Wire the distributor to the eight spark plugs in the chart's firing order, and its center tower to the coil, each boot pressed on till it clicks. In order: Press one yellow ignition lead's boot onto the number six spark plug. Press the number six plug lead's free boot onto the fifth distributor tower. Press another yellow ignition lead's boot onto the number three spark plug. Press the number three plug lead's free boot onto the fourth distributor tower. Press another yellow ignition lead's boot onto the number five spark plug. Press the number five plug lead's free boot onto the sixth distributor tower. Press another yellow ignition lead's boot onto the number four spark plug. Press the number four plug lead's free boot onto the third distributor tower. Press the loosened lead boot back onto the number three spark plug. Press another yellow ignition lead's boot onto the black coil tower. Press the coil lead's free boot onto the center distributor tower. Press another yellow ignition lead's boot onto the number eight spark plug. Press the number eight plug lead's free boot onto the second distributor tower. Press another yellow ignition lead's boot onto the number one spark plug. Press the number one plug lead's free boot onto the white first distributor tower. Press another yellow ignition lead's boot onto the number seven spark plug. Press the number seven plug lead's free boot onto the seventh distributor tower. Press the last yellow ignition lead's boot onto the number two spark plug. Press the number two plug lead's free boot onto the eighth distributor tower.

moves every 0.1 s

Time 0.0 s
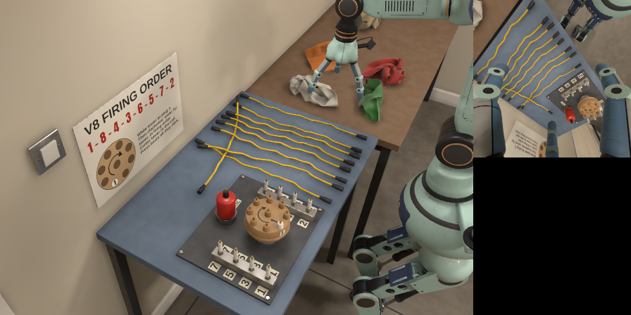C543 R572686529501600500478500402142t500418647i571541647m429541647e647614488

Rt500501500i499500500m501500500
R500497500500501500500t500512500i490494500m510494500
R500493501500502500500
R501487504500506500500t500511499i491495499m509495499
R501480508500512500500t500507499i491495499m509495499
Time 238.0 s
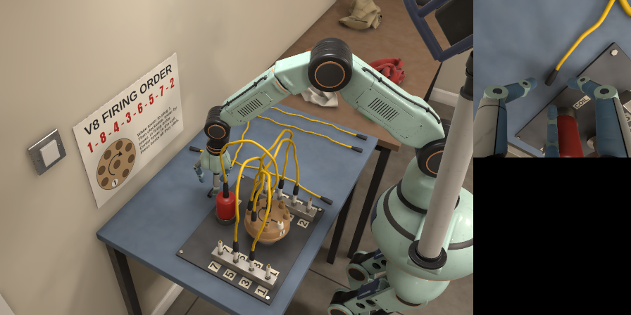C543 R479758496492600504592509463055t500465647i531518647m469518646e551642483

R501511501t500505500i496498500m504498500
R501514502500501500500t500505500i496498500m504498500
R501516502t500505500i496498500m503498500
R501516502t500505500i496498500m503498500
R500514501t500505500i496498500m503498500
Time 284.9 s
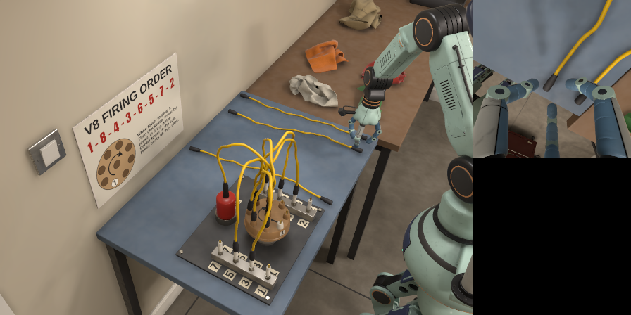C543 R609762551495600492551509586049t500468646i528516646m472516646e622629505

R502515501t500504500i496498500m504498500
R501514500500501500500t500504500i496497500m504498500
R501513499t500504500i496497500m504498500
R500512499t500504500i496497500m504498500
R500509499t500504500i496498500m504498500
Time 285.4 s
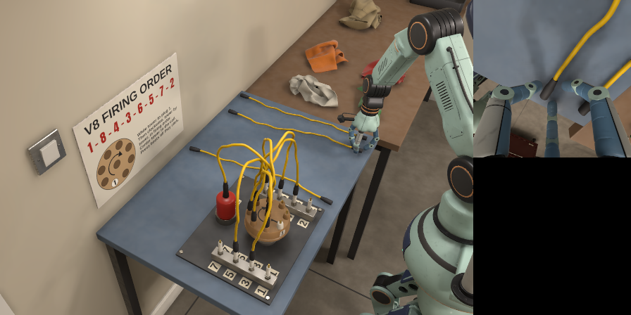C543 R610769551495600492552509585036t500474646i522513646m478513646e621634509

R499506500t500504500i496498500m504498500
R500506499t500504500i496498500m503498500
R500508499t500504501m503498501
R500509499t500504500i497499501
R499510498t500505500i497499501m502499501
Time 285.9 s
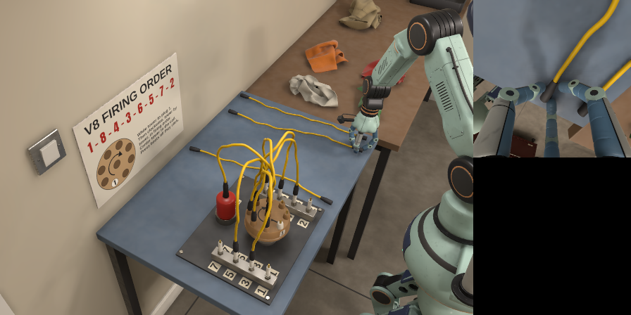C543 R610769551495600494552508585026t500480647i519509646m481510645e620634509

R499510498t500501499m503500501
Ri500501501m498502501
Rt500509496i491496496m509496497
Rt500519491i480489488m520490489
Rt500526486i472485481m528485482
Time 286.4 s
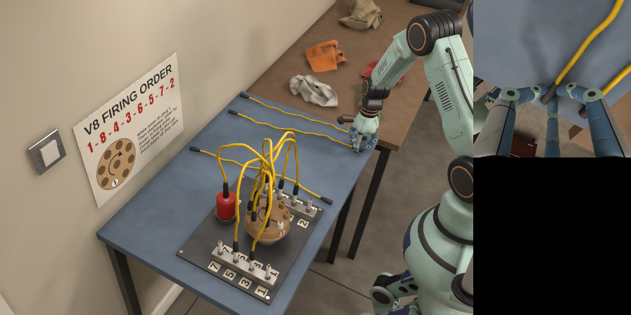C543 R610770551495600493552508585016t500483645i513508643m487509643e620635509

Rt500523487i477485483m522486484
Ri483486487m515486488
Rm514487489
hold
hold
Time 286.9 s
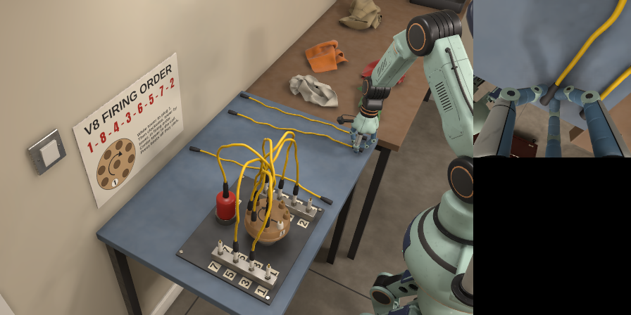C543 R609770550495600492552510585008t500484644i506509641m494508640e620635510

R501501500
R501494500502501500500
R500481499505504502500
R496469499508506505500
R476465500514507508500
